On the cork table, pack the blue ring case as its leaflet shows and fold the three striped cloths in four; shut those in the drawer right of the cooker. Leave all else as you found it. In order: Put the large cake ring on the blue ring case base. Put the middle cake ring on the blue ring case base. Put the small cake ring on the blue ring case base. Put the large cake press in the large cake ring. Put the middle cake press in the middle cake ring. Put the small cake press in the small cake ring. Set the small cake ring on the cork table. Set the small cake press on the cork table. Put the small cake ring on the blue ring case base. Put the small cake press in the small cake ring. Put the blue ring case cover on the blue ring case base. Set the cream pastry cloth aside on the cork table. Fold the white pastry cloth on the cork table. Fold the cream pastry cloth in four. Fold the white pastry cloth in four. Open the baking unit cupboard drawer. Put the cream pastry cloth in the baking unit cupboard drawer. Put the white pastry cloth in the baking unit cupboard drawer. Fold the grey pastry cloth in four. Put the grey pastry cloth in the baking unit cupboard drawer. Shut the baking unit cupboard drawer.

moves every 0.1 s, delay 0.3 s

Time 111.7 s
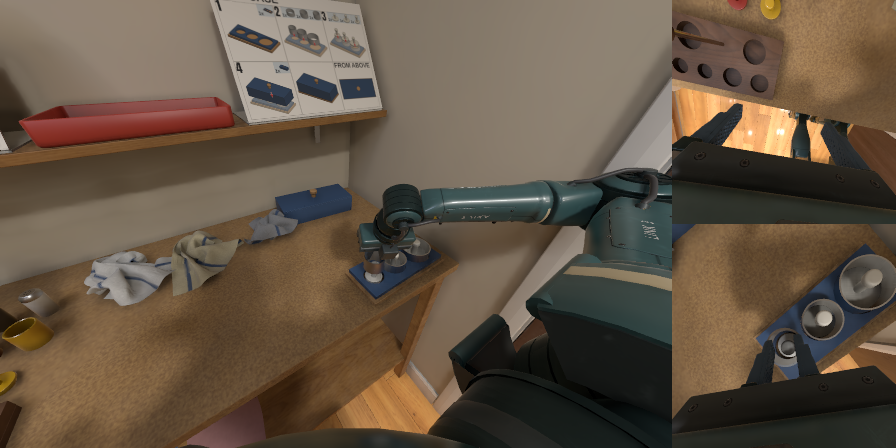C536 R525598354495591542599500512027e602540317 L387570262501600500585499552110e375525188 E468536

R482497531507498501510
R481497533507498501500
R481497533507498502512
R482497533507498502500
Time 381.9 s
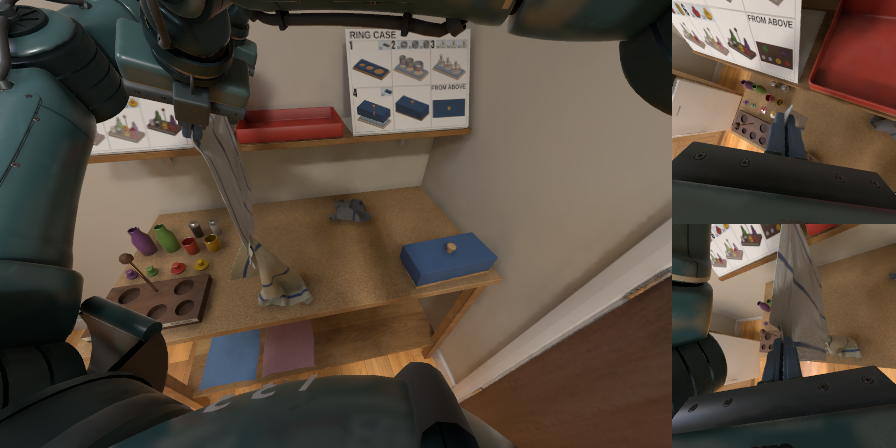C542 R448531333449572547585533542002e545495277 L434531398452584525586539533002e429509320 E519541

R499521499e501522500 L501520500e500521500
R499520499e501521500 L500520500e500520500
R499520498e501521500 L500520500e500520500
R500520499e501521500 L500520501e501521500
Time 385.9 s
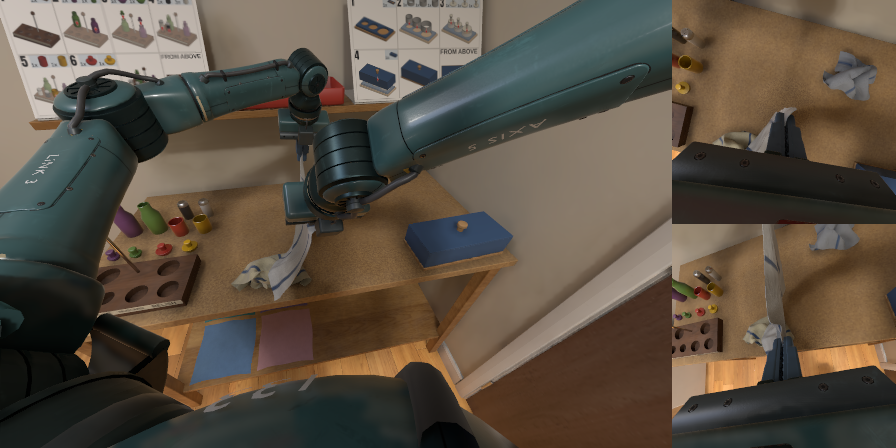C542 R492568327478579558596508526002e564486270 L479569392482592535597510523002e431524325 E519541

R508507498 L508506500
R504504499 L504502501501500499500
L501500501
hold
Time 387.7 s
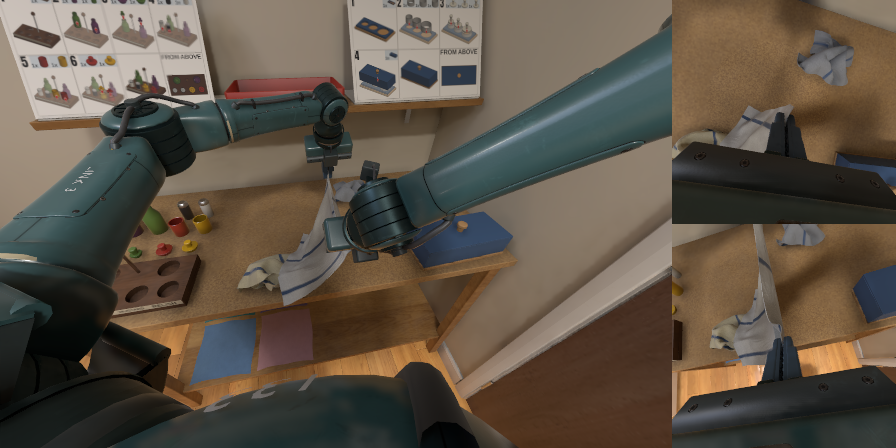C542 R510581328492579561599497517002e566488271 L497582392497593538598496518002e438531328 E519541

R516512500500503497500 L516511502502501497500
R516512499500503497500 L516511502502502497500
R516513499500502496500e499503503 L515511502501502496500
R516513500500502496500e498503503 L515511502501501496500
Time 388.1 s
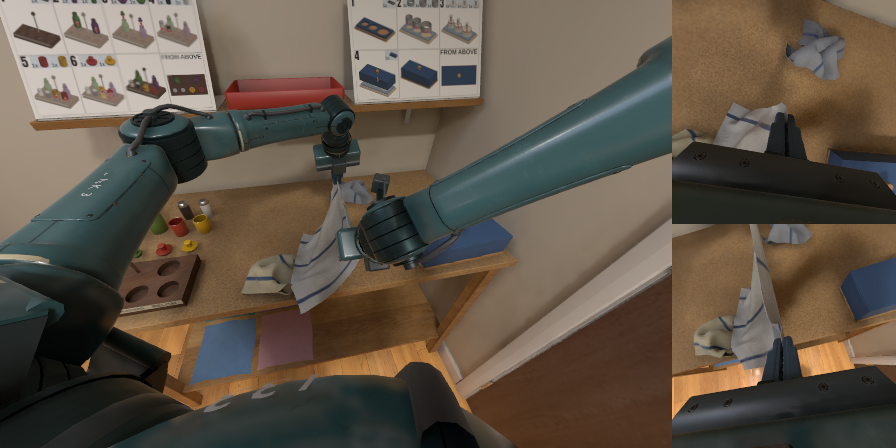C542 R515586328496578562599493514002e566489272 L503587393502592538598492516002e440533328 E519541

R515513499499502497500 L516511502501501496500
R514512499499503497500 L515510502501501496500
R509508499 L509506501
L503502501501500499500
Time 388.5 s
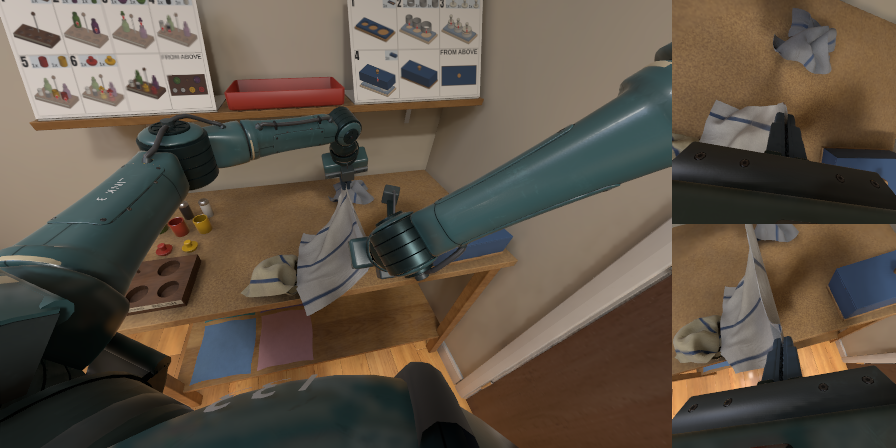C542 R523591328503578563599488510002e567492274 L511592393508592539598486513002e445537329 E519541

hold
R501500499
hold
B501498500
B504493500
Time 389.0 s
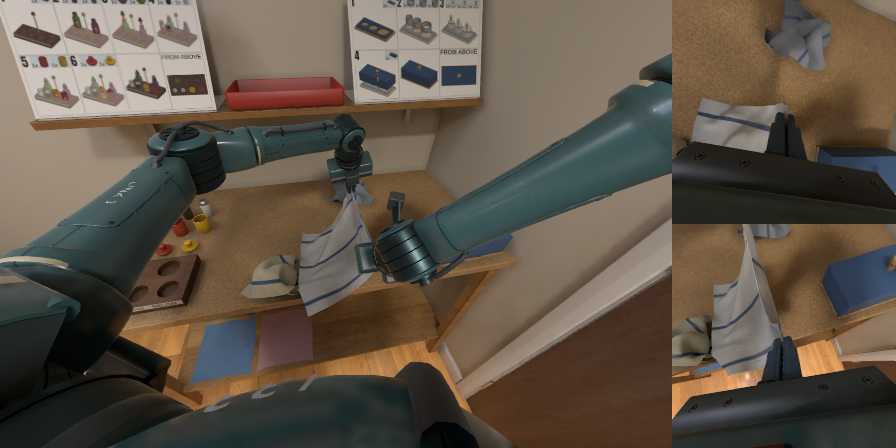C542 R525593328505578562599487509002e567493275 L513594393510591539598484512002e446539329 E519541

B508486500
B513478500
B516472500
B518468500
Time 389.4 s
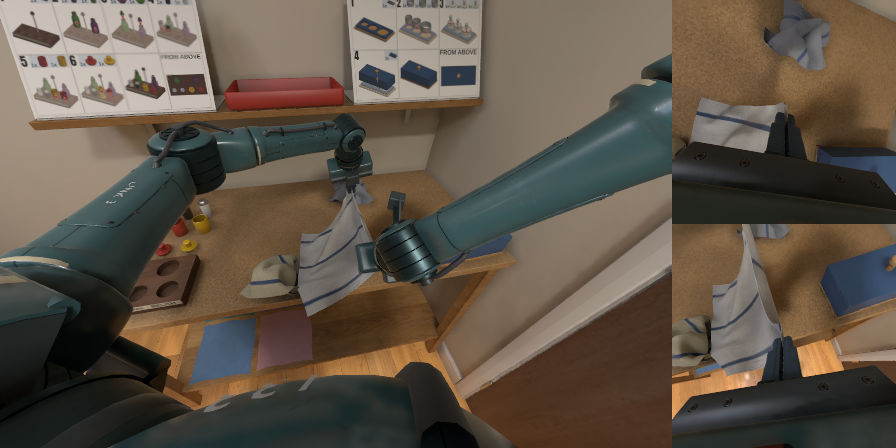C542 R525593328505578562599487509002e568492275 L513594393510591539598484512002e446539329 E519541

B519467500
B519467500
B517470500
B514474500
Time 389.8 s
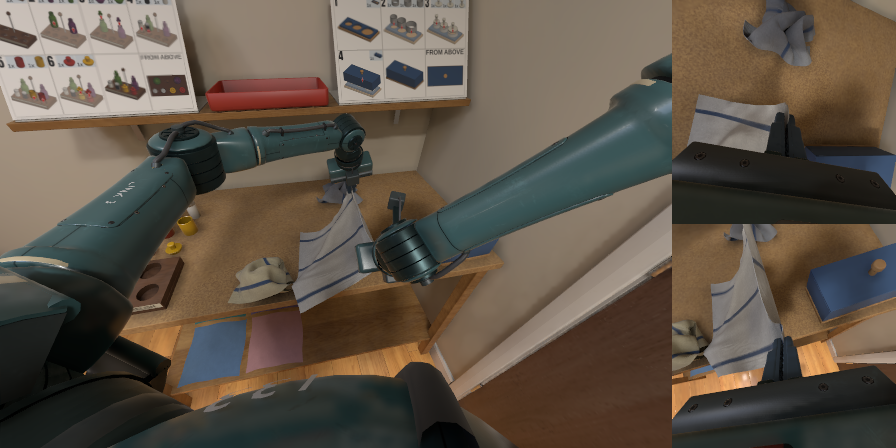C542 R525593328505578562599487509002e567492275 L513594393510591539598484512002e446539329 E519541

B511480500
B508488500
hold
R499500499500500499500
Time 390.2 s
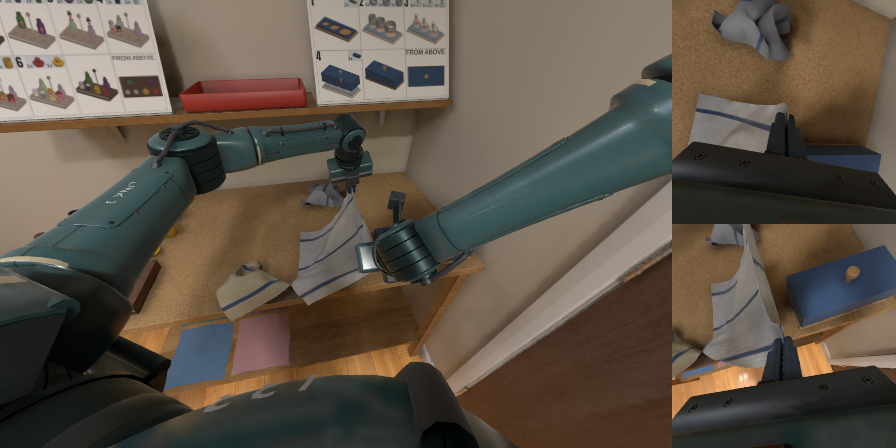C542 R525593328505578562599487509002e568492275 L513594393510591539598484512002e446539329 E519541

hold
hold
hold
R500501499
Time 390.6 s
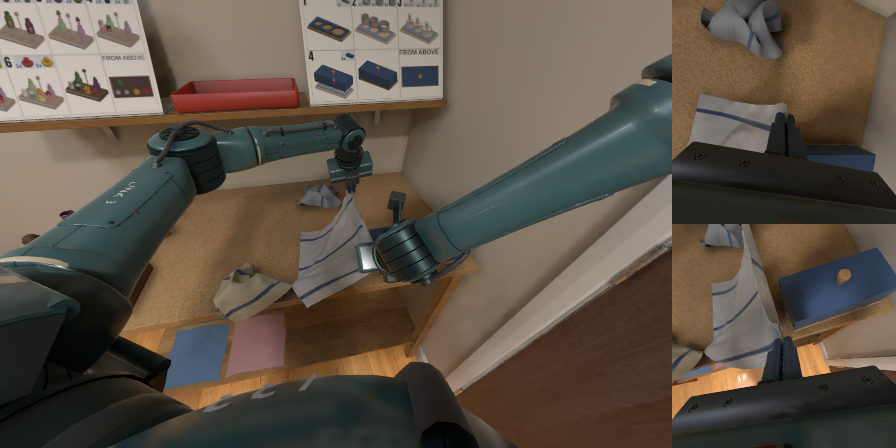C542 R525593328505578563599486509002e567492275 L513594393510591539598484512002e446539329 E519541

L499499501
hold
hold
R500500500 L500500500500500500500
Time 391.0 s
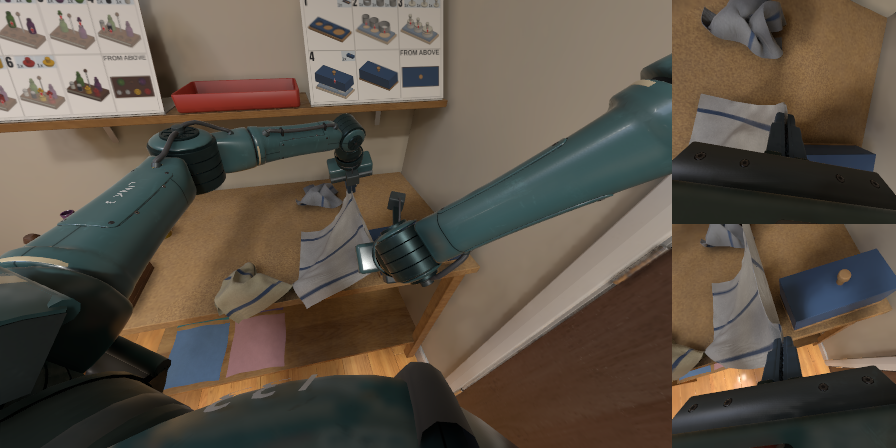C542 R525593328505578563599486509002e567492275 L513594393510591539598484512002e446539329 E519541

hold
hold
R500500500500500500500
hold
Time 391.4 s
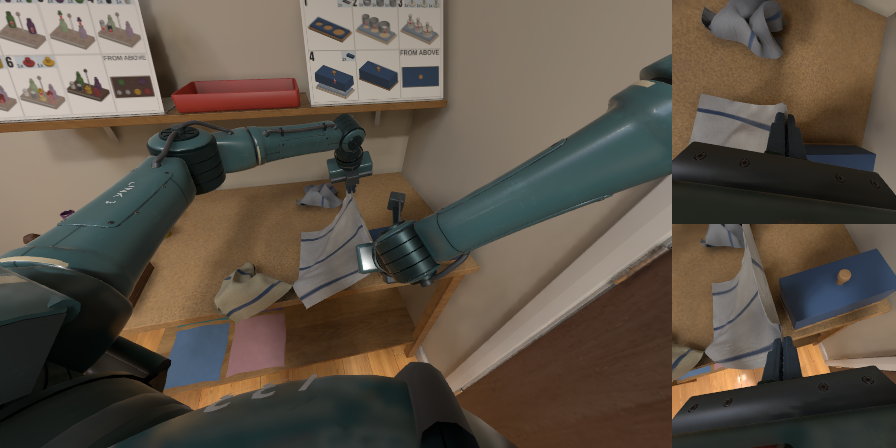C542 R525593328505578563599486509002e567493275 L513594393510592539598484512002e446539329 E519541

hold
R500500499
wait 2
R499507500500501499500 L501506501501501499500
R498514500501501499500 L501514501
R498518500501501499500e500518513 L501518501500501499500
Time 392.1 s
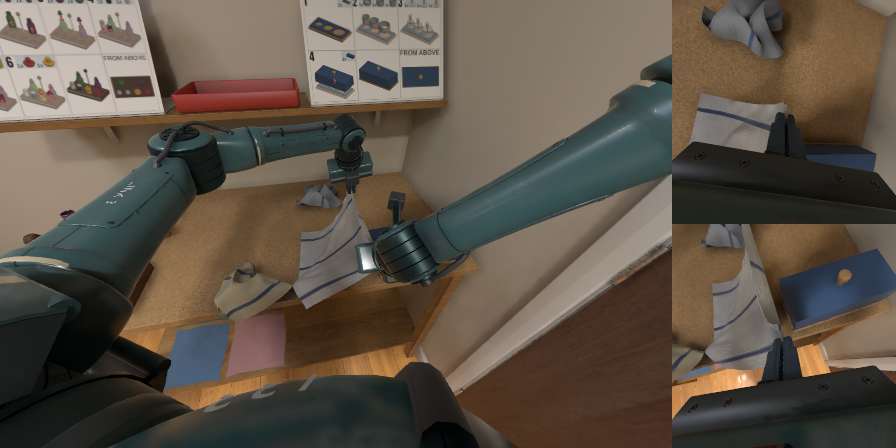C542 R525593328505578563599487509002e567493275 L513594393510592539598484512002e446539329 E519541

R498517501501501499500e506522514 L502518501500502499500
R498517501501501499500e504522513 L502517500501502499500
R497516500e503522512 L501517500501502498500
R496515500501501499500e502521511 L500515500
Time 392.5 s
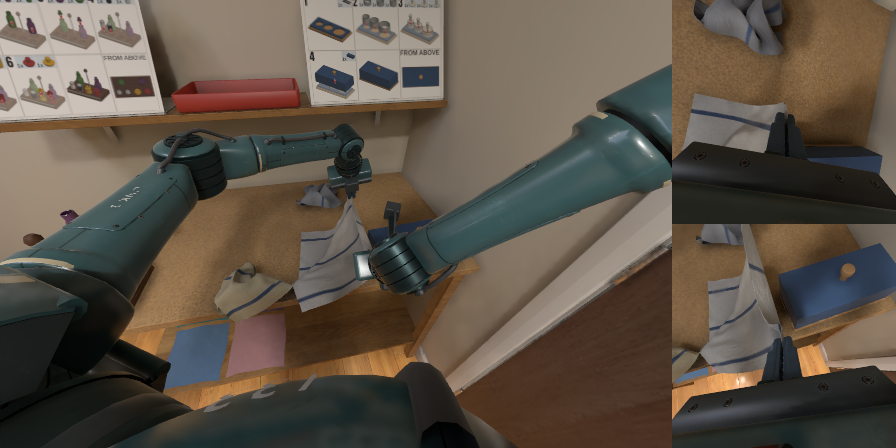C542 R524599329507577564599486507002e566497278 L514600393511591539598483511002e446541329 E519541

R494512500502501499500e500520510 L499513500500502498500
R491509499503501499500e498519509 L496509500500503498500
R488504499503501498500e496518508 L492504500500504496500
R485501499503501497500e491513506 L490500499499505495500
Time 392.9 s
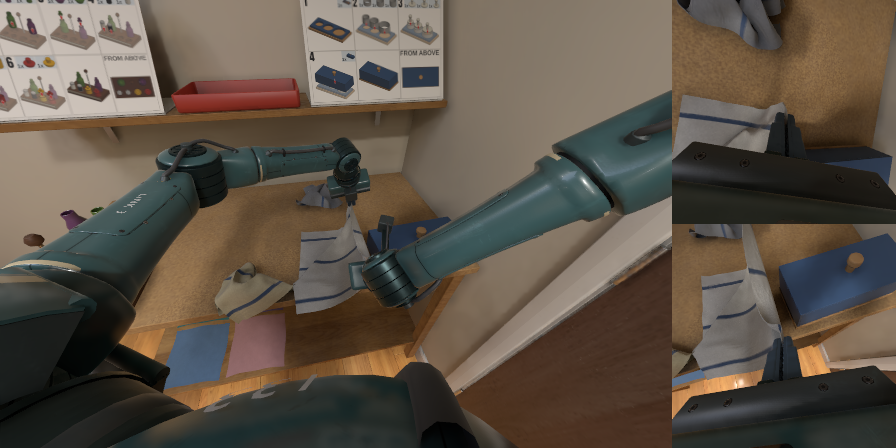C542 R522606329508575565599484506002e568508284 L514608393515591539598481508002e445546329 E519541

R483499498503501497500e489513506 L489499499499505495500
R483498498503501497500e491515506 L488499499499505495500
R483499498502501498500e494520507 L488499499499505496500
R483501498502501498500e494523507 L487501499499504496500
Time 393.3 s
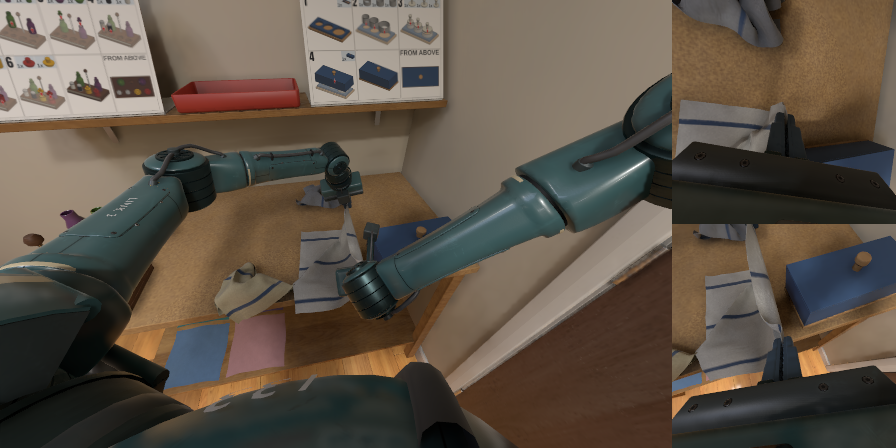C542 R516607328512572569598481503002e565515287 L510608392523590537597475502002e438547328 E519541

R483502499503501498500e492522506 L487502499500504496500
R482504499503500498500e489522505 L486504499500504496500
R482504499502500498500e491525505 L485504499499504497500
R482504499502500498500e491525504 L485504499499503497500
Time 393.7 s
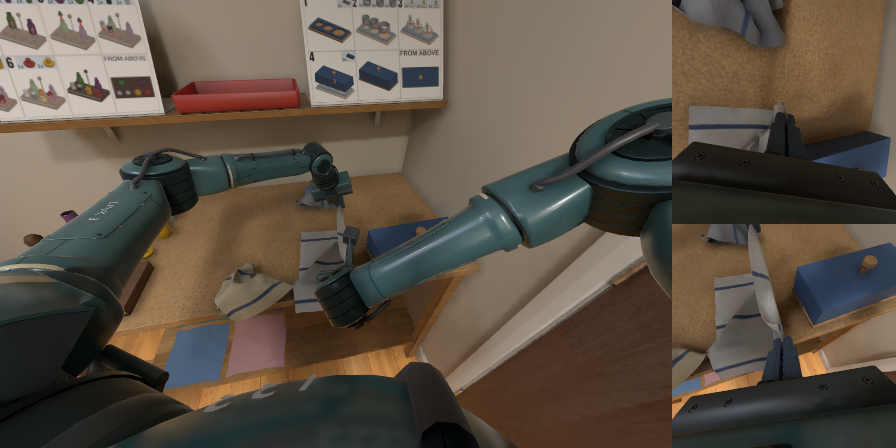C542 R510607327515570570598478502002e563522289 L505609392530589535595470497002e432548327 E519541

R483504499503500499500e486518502 L486504499500503497500
R483505499503500499500e484516501 L485505498500504496500
R483505499502500499500e488521501 L485505499499504496500
R484507498502500498500e487521501 L485507499499503497500
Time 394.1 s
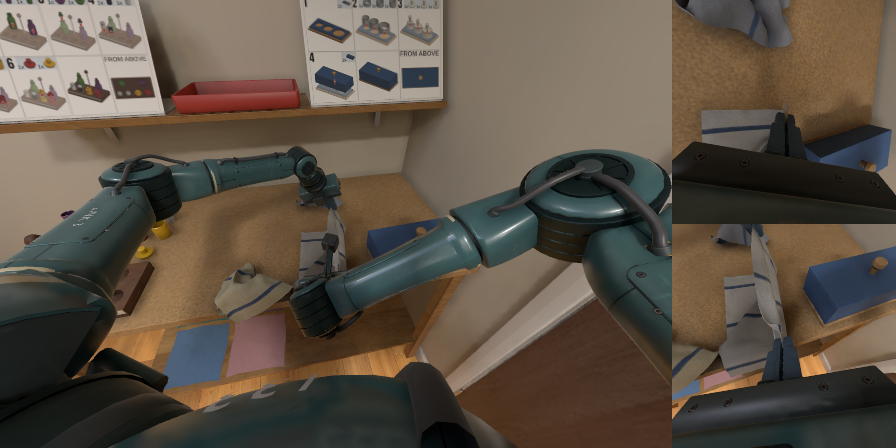C542 R501609327516566573597475501002e557533291 L498611391536588532593465491002e423550324 E519541

R485509499e486519499 L486509499500502498500
R485510499502500499500e489520499 L486509498500502498500
R485510499e489519498 L486510498499502498500e490506494
R485510499502499499500e489519497 L487511499499502497500e492504495
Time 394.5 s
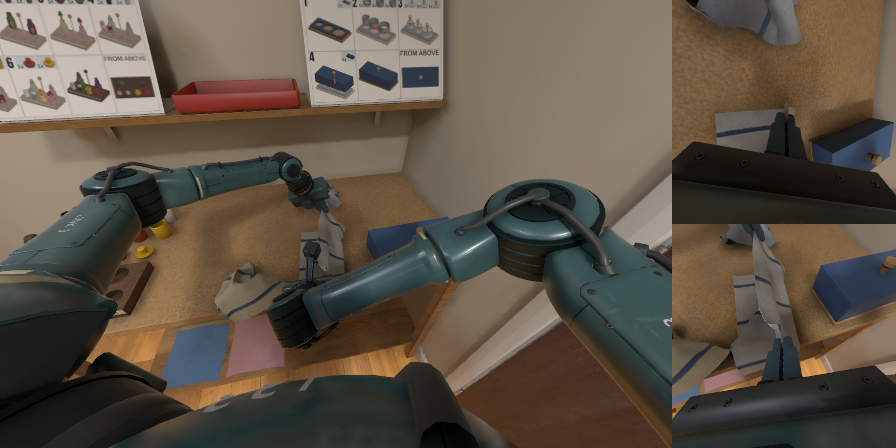C542 R494612326518564575596473500002e551542292 L492613391542586530591460487002e417552322 E519541

R486509500e492524496 L486509500500502497500
R487510499501499499500e497531495 L487511498499502498500
R489508500501500499500e497530494 L489507499499502498500
R493506500e498521495 L493505499
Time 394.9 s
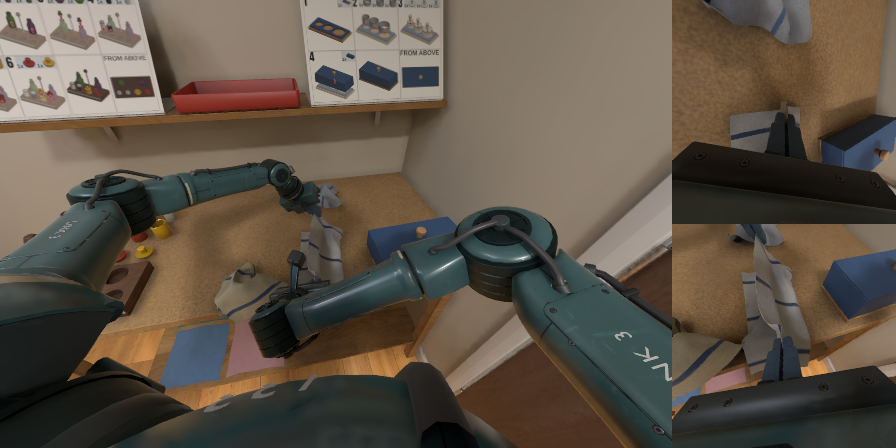C542 R488616326518562577596472500002e547551290 L486618390546585528589457485002e413554319 E519541

R495504499501500500500e499514496 L496503500
Re500507498 L498502500
hold
hold
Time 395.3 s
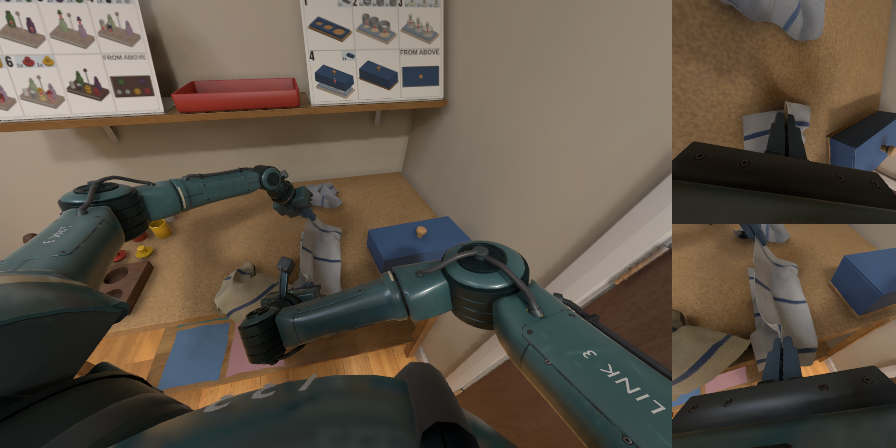C542 R485618326518561577596472500002e546559289 L483620390547584526588455484002e412555318 E519541

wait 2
R497504500497499500500 L498504499
R495509500494498500500 L495508498
R493511499492497501500 L492511498
R493511499492497501500 L492510498
